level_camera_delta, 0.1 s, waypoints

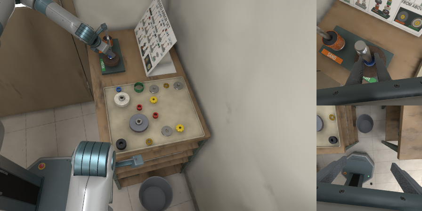R -92 678 121, 0 100 0, 7 0 -100, 128. L -202 915 887, 31 87 39, 78 0 -62, 28. Base. Camera 1020, 7 85 51, 100 -8 0

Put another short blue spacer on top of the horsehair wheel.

R500500499500500500500 L500500500501500499539 B500500500
